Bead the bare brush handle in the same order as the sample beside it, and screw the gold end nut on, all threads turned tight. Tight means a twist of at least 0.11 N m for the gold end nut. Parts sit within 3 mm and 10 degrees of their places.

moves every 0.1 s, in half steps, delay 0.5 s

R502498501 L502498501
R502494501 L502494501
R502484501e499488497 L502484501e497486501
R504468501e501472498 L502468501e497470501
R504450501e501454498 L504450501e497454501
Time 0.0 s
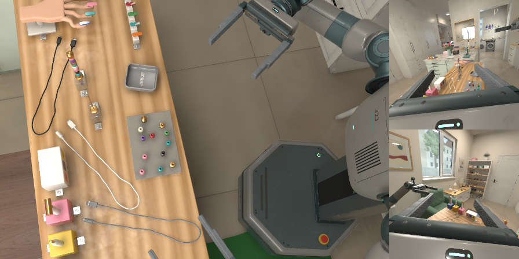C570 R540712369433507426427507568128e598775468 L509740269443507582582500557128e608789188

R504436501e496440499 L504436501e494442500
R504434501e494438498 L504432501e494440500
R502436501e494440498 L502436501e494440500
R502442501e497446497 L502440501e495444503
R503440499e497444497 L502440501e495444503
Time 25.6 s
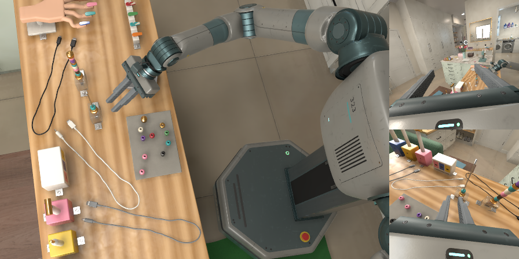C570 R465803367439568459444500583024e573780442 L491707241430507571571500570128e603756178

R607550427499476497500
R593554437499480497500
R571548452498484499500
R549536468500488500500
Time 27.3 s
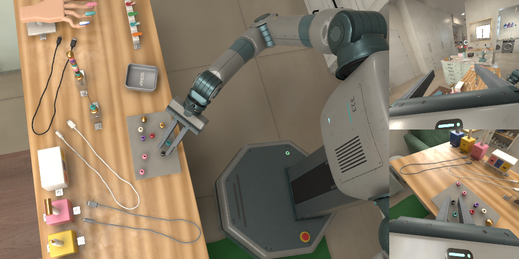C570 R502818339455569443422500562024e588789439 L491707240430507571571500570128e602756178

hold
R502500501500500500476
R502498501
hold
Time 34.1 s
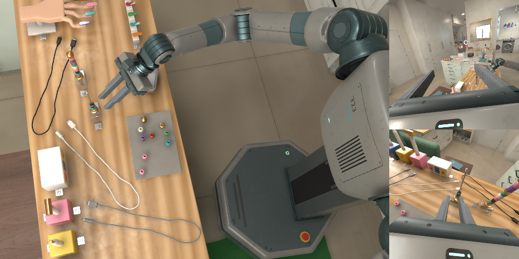C570 R457800370437568462448500585027e567780438 L491707241430507571571500570128e603756178

R583532380497472503500
R582544384497476501500
R574552394497478501500
R565556408497480501500
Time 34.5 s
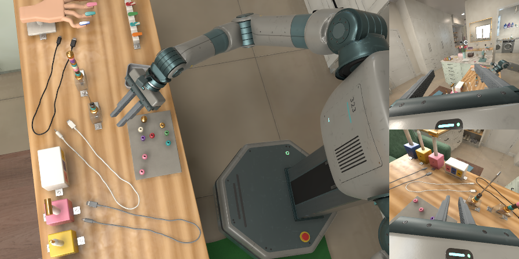C570 R467801354441567455439500579027e570784434 L491707240430507571571500570128e603756178

R550550433499484502500
R534538455499490502500
R519520475
hold
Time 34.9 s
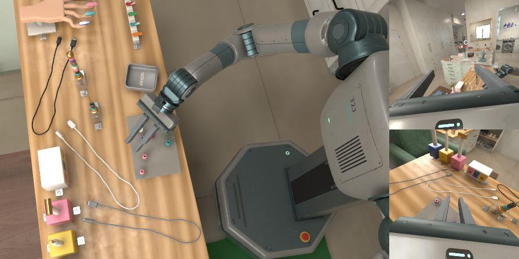C570 R481809333448566446428500569027e573789427 L491707240430507571571500570128e603756178

R505502497498498499500
hold
hold
R501498504500500500500
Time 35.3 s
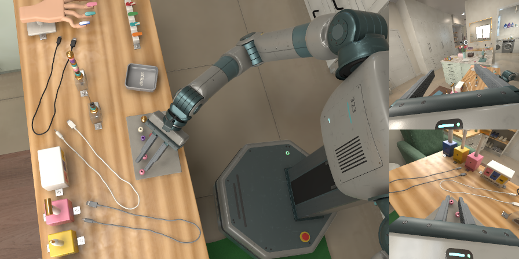C570 R486815325451565443424500565027e577793422 L491707240430507571571500570128e603756178

hold
R499500502
R497508497
R491518490
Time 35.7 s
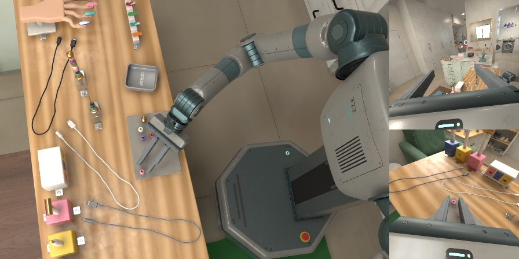C570 R486815324451565442423500564027e577793423 L491707240430507571571500570128e603756178

R487530487
R488538485
R492538491
R497534495
R500522500
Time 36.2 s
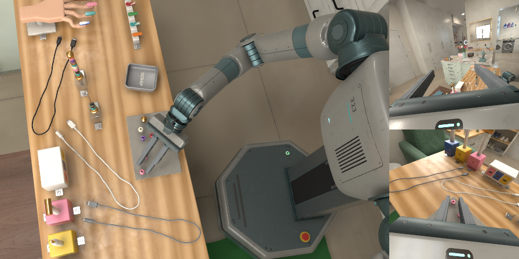C570 R485817324451565442423500564027e576793422 L491707240430507571571500570128e603756178

hold
hold
R501498503500500500473
R501498503
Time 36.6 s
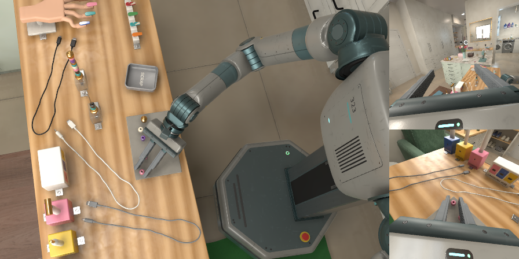C570 R484822322451565442423500564027e577794419 L491707240430507571571500570128e603756178

hold
hold
hold
hold
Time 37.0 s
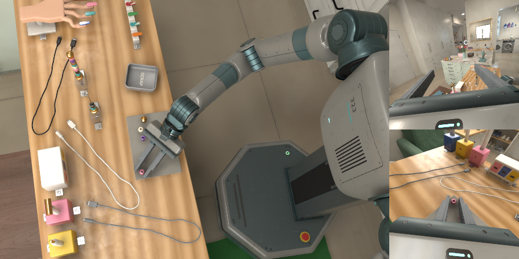C570 R484824322451565442423500564018e577794419 L491707240430507571571500570128e603756178

R502486501500502500500
R501470503
R499438504500506500500
R495410509500508500500
R486384516500512500500
R476372528500514500500
R464372545500516500500
